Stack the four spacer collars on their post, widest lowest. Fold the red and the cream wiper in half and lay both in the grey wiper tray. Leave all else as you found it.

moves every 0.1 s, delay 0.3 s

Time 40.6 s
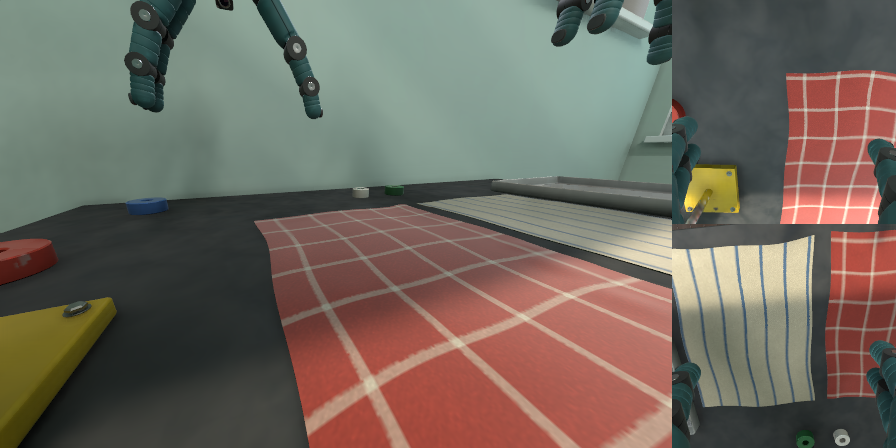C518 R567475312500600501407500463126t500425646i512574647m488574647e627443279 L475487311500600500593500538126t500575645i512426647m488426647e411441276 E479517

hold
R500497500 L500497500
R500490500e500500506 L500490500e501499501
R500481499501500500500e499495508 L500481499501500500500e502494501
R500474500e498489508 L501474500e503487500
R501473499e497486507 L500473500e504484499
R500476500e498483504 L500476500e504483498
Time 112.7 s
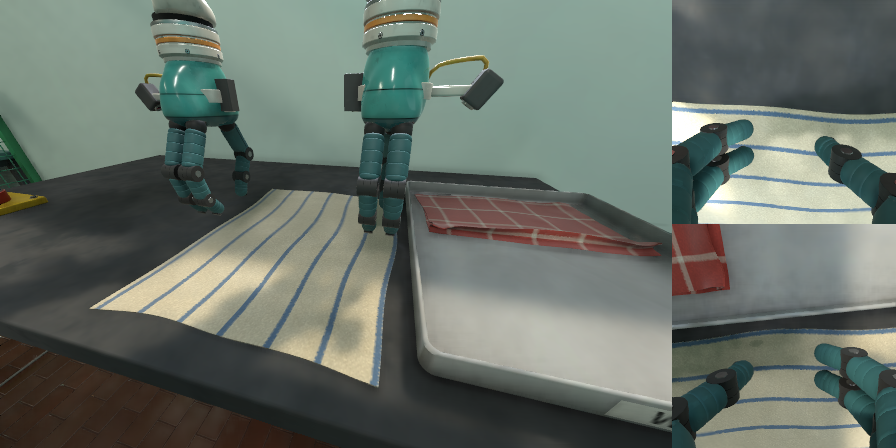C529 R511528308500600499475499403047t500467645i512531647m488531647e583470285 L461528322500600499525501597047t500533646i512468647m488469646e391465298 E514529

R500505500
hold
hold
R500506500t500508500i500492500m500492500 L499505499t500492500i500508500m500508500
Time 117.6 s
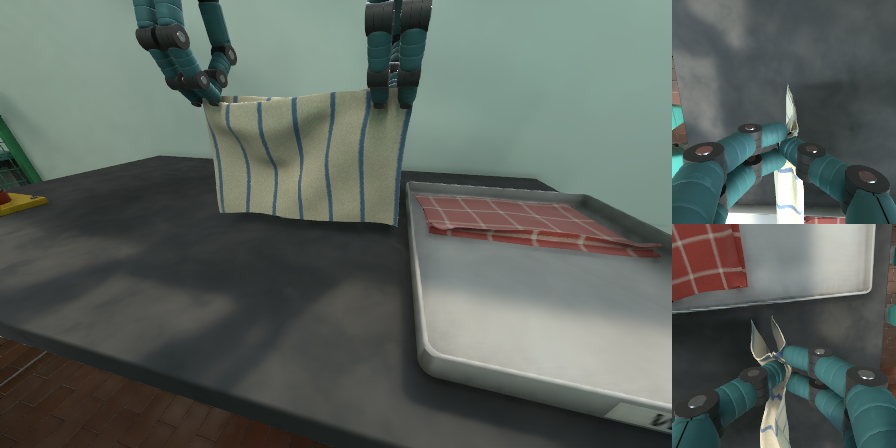C529 R511496306499600498475498403000t500493643i512507645m488508645e583450284 L464495320500600498525502597000t500505643i512494645m488495645e395451300 E514529

R543501466 L542500464e540494517
R542502465 L542501463500499500500e544491515
R542502465 L542502463
R543502465499499500500 L542502463
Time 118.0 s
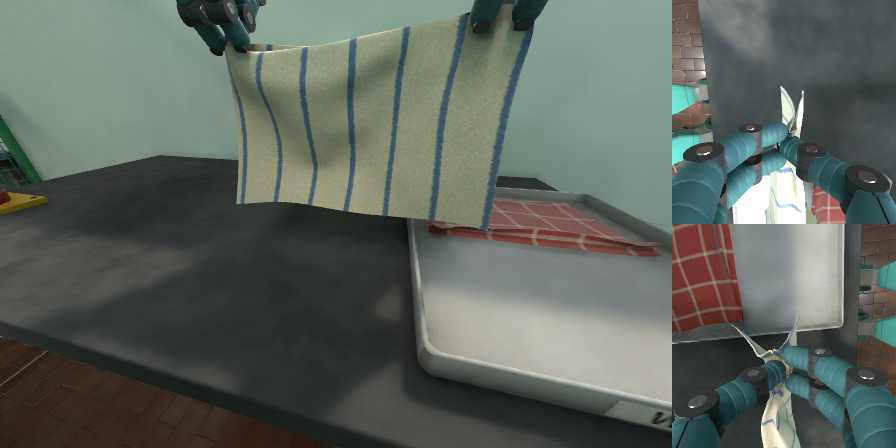C529 R526488294499600499475499403000t500493643i512507645m488508645e598443275 L479487308499600499525502597000t500505643i512494645m488495645e407448307 E514529

R543501466 L542501464500500499500
R543502465 L542501463
R543502465500499499500 L542501464500499499500
R541501467 L540502465
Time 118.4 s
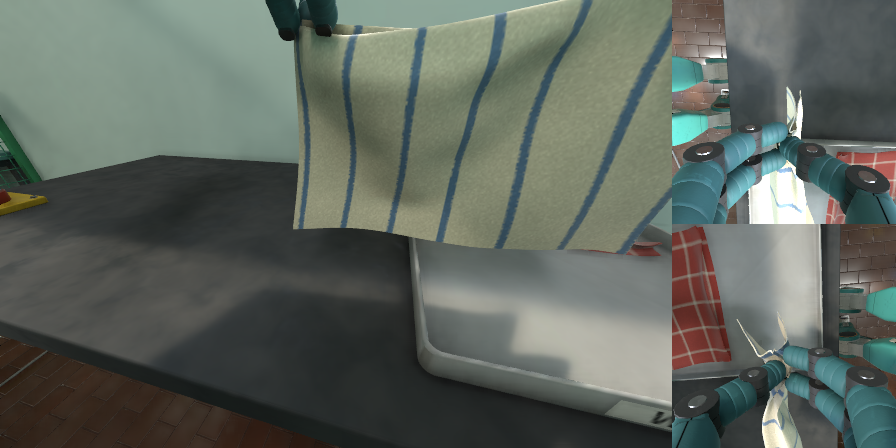C529 R543488281499600500476500403000t500493643i512507645m488508645e617444259 L495488294499600499524501597000t500505643i512494645m488495645e428444313 E514529

R537501470 L536502468
R528501476 L528501475
R520500484e506501464 L519500483501500500500
R510500492e503505484 L509500492
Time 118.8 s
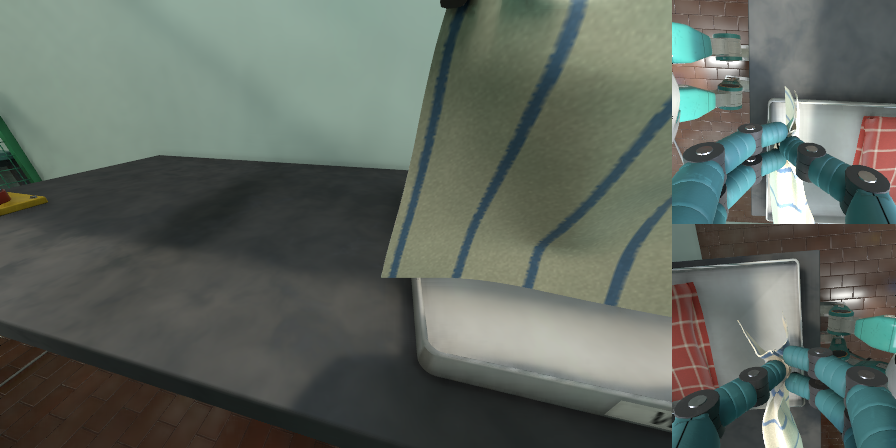C529 R564489266500600500477500403000t500493643i512507645m488508645e631443233 L516489277499600499523501597000t500505643i512494645m488495645e451441313 E514529

Re502504496 L503500498500500499500
hold
hold
hold
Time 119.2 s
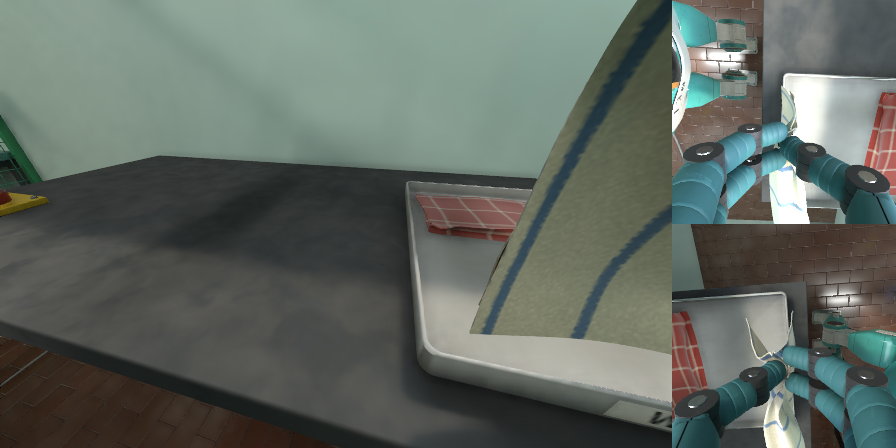C529 R573489259500600500477500403000t500493643i512507645m488508645e634443216 L524489269499600500523500597000t500505643i512494645m488495645e463439310 E514529

hold
hold
hold
hold
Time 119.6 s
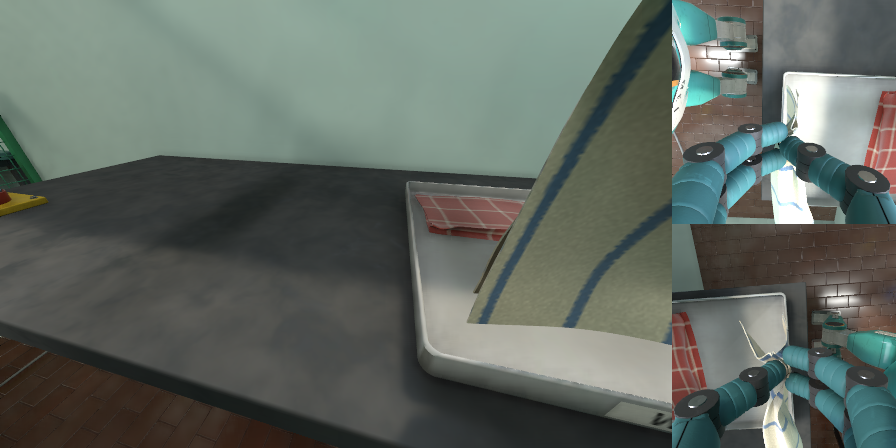C529 R573490258500600500477500403000t500493643i512507645m488508645e634443217 L525489269500600500523500597000t500505643i512494645m488495645e463439310 E514529

Re501506504
Re502512508
Re502515510
Re502517511
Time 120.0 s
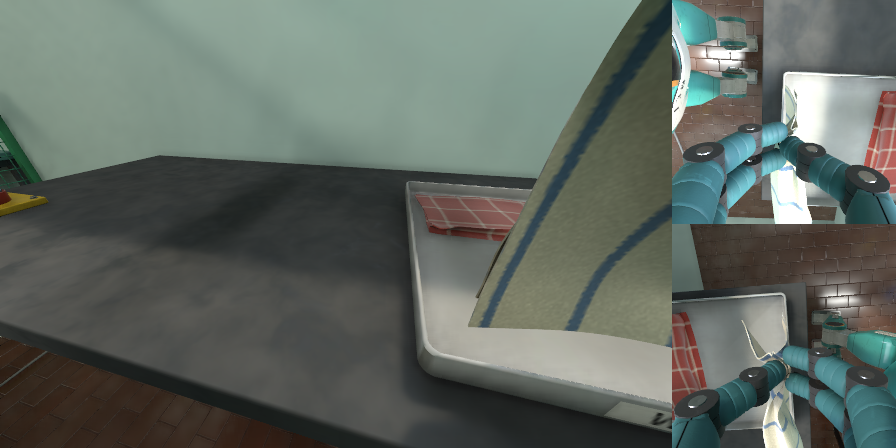C529 R573490258500600500477500403000t500493643i512507645m488508645e634443217 L525489269500600500523500597000t500505643i512494645m488495645e463439310 E514529

R500500500500499499500e502519514 L500501500
R500500500e501522517
Re500526518
R500502500e499526518 L500501500
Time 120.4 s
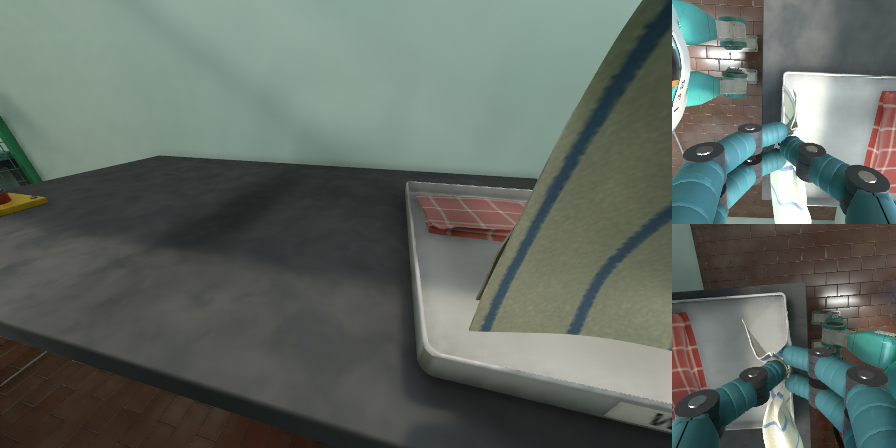C529 R573490258500600500477500403000t500493643i512507645m488508645e635449220 L525489269500600500523500597000t500505643i512494645m488495645e463439310 E514529

R500510501e500520509 L500509500
R501520503499500500500e498537513 L501521502
R503530507498499500500e497549513 L502531506499499500500
R505538514498499500500e498534501 L504537513498499501500
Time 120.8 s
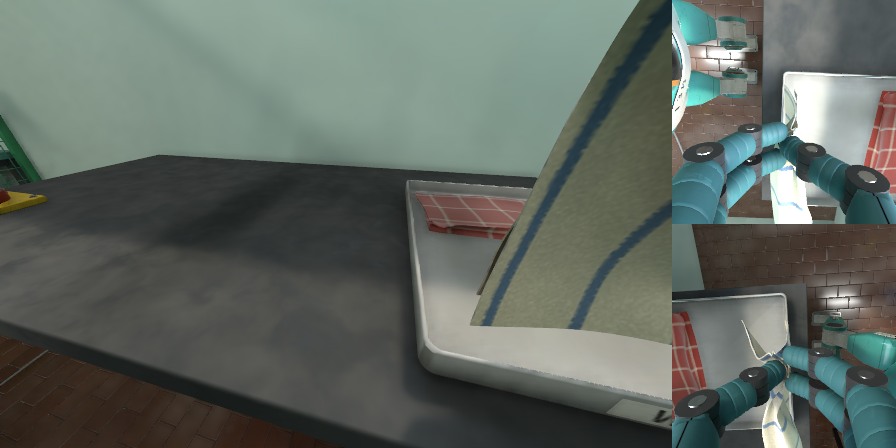C529 R573489258500600500478500402000t500493643i512507645m488508645e635459228 L525488269500600500523500597000t500505643i512494645m488495645e463439310 E514529

R507538522497500500500e501509493 L506537522497499501500
R508534528496500500500e502494497 L507533528496500501500
R508532531496500501500e500491503 L507532532495500501500
R509531533496500501500e499492508 L507532532495500501500
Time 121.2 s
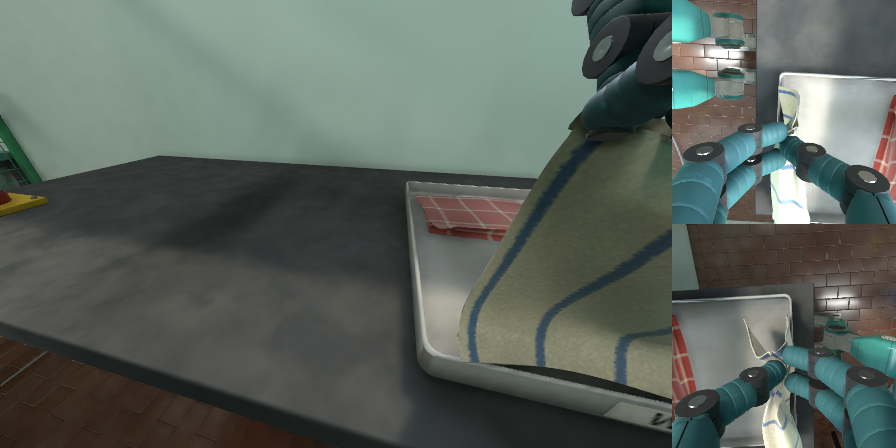C529 R574502261499600498478498402000t500493643i512507645m488508645e634475231 L526501272499600498522502598000t500505643i512494645m488495645e463447312 E514529

R509528531e498493509 L507528530497500500500
R509526528499500500500e497500511 L506526527
R508523526m500492497 L505523526
R508522525 L505523526
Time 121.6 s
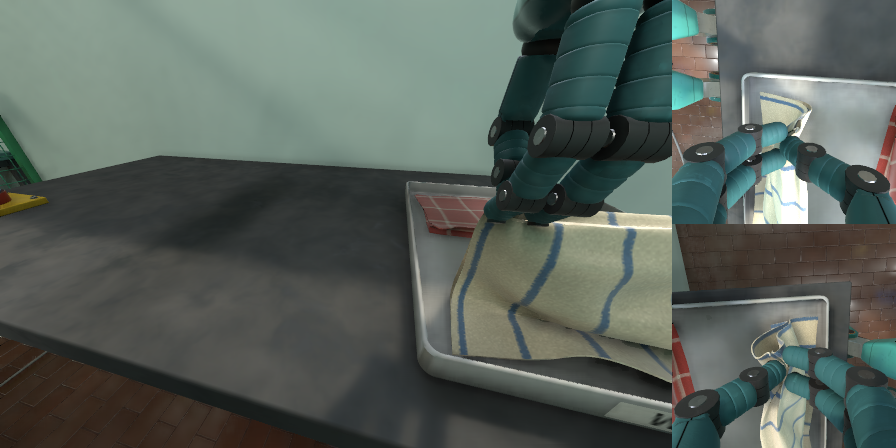C529 R577516274498600491479491403000t500493643i512507645m488508645e634472232 L529515285498600491521509597000t500505643i512494645m488495645e460458314 E514529

R507518524 L505519525
R507516521 L504516521500500500500
R506511518 L503511518
R505508514 L502508515
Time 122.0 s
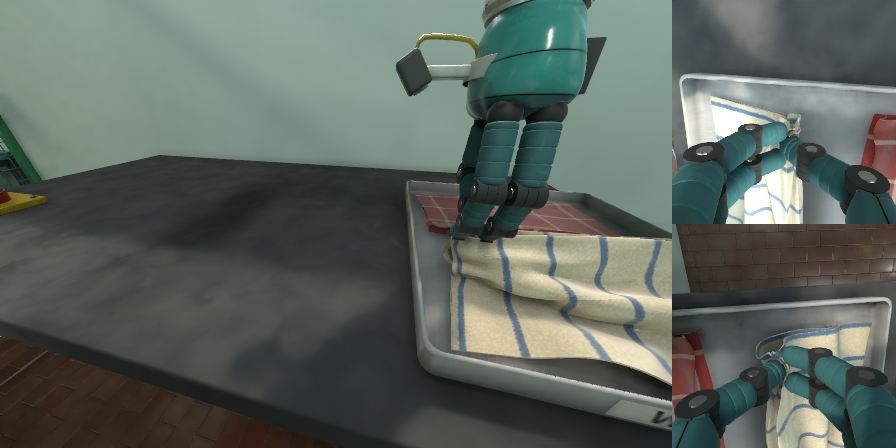C529 R579525284498599490479489403000t500493643i512507645m488507645e632475237 L530524295498599490521510597000t500505643i512494645m488495645e459464315 E514529

R503505508 L501505509
R501502503
hold
hold
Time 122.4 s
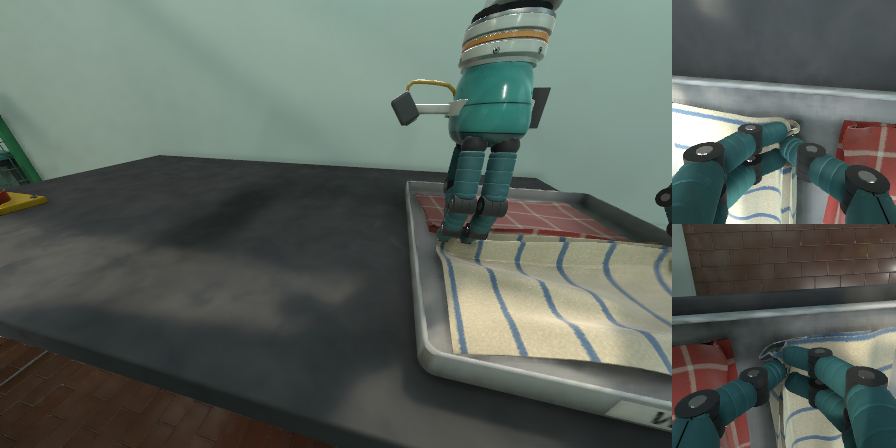C529 R582531293498599490479490403000t500493643i512507645m488507645e630479241 L532530304498599490521511597000t500505643i512494645m488495645e459468315 E514529

R500500501t500506497i500495498m500495498 L500500502t500494497i500504498m500504499
R500500502t500491501i500509501m500509501 L501500503t500510501i500490501m500489502
R501500503t500474502i500524501m500525501 L501500503t500527502i500476501m500475502
R501499503t500470502i500525501m500525501 L501499503t500532502i500470501m500469501
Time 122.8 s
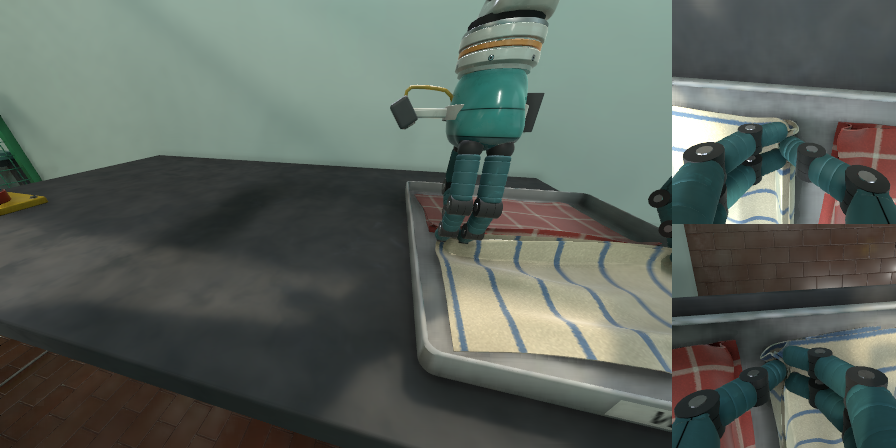C529 R582532295498600490479490403000t500493643i512507645m488507645e630479241 L532531305498599490522510597000t500505643i512494645m488495645e459468315 E514529

R501499504t500476501i500524500m500523500 L501499504t500525501i500475500
R501499506i500514500m500513500 L502499506i500486500
R502498509 L502498508m500494500
R503496511 L502496510
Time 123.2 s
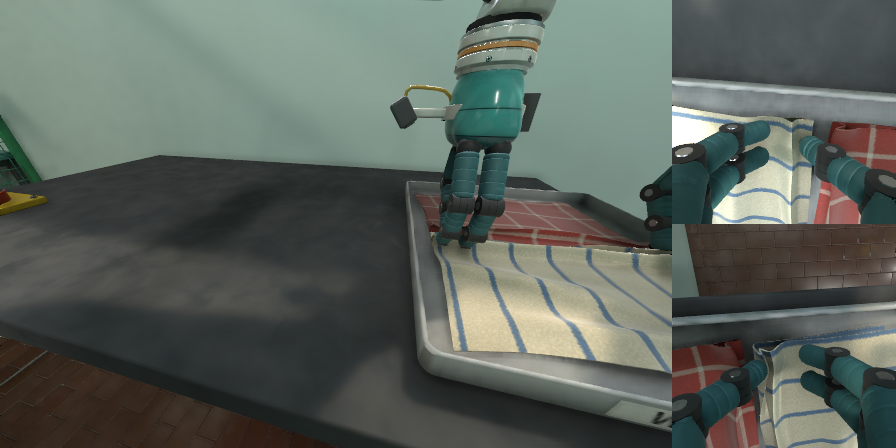C529 R582532296498600490479490403034t500473645i512524647m488525647e629479242 L532531307498599490521510597034t500526646i512476647m488476647e460468315 E514529

R503492511 L503492511
R502487510 L503487511
R501480508e499485506 L502481508
R501474505e501477504 L501474505
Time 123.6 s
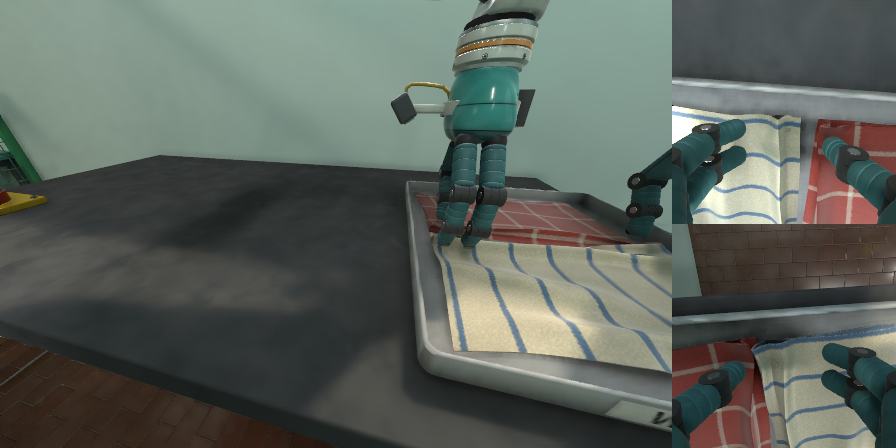C529 R583531299498600490479490403059t500461645i512538647m488537647e628479244 L533530310498599490521510597059t500539645i512463647m488462647e460467314 E514529

R501461501501500500500e503468500 L500461501501500500500
R499450496502500500500e503463498 L499450497502500500500
R496446488505501500500e506459488 L498446488505500499500
R494452480506500499500e507465482 L495453481507500499500
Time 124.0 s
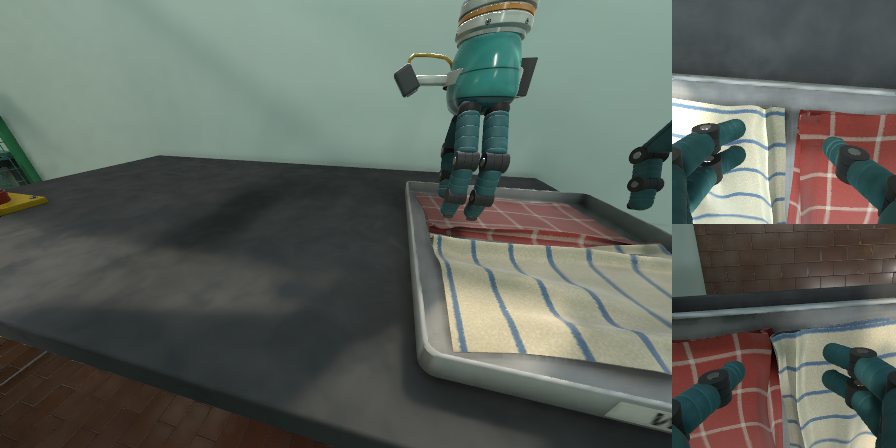C529 R584525303498600490479490403060t500461645i512538647m488538647e627473247 L534524313498599490521510597060t500539645i512462647m488462647e461463314 E514529

R495463481505500499500 L495464481506500499500
R497476487504500499500 L497476487503500499500
R499489494 L499488494
L500497499500500500500
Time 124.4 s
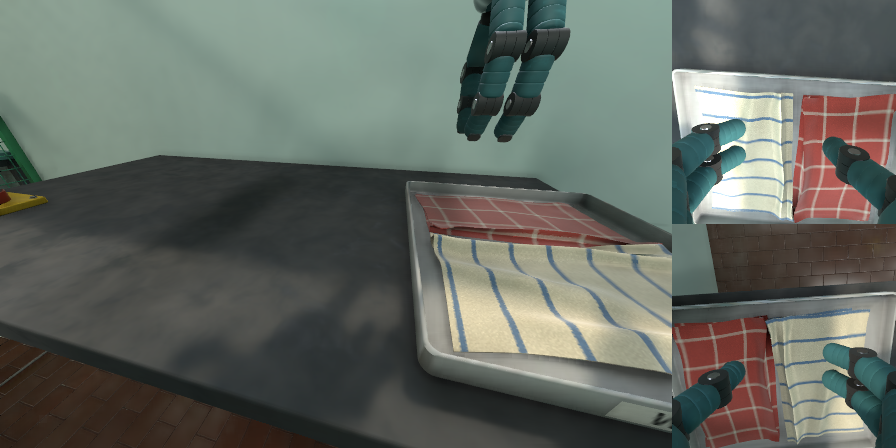C529 R583502298499600497479497402060t500461645i512538647m488538647e630457242 L533501309499600497522503598060t500539645i512462647m488462647e460450314 E514529

hold
hold
hold
hold
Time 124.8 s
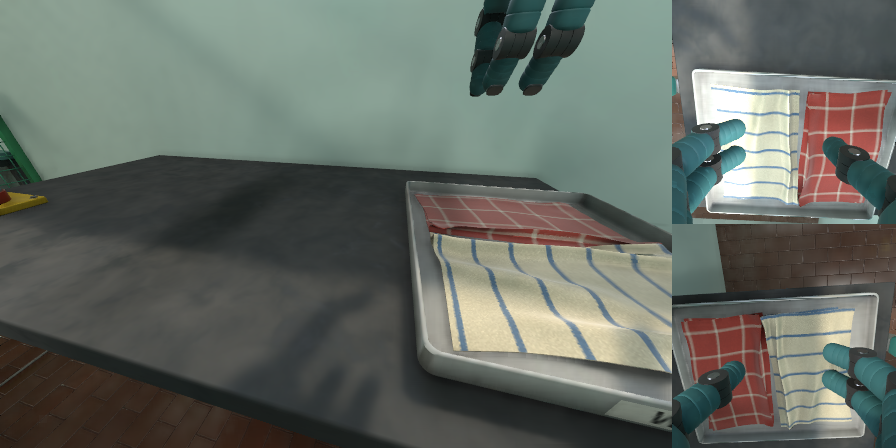C529 R582495295500600500479500402060t500461645i512538647m488538647e631454239 L532495306500600500522500598060t500539645i512462647m488462647e459446313 E514529

L500500500
hold
hold
hold
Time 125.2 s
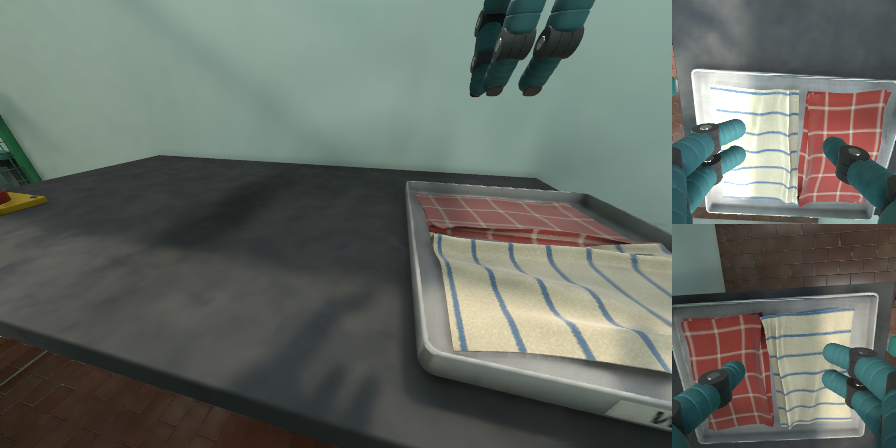C529 R582495295500600500479500402060t500461645i512538647m488538647e631454240 L532495306500600500522500598060t500539645i512462647m488462647e459446313 E514529

hold
hold
hold
hold
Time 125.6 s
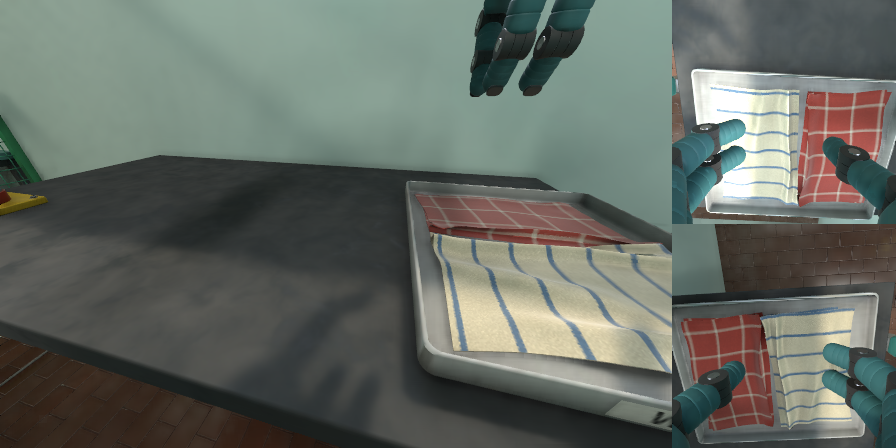C529 R582495295500600500479500402060t500461645i512538647m488538647e631454239 L532495306500600500522500598060t500539645i512462647m488462647e459446313 E514529

done
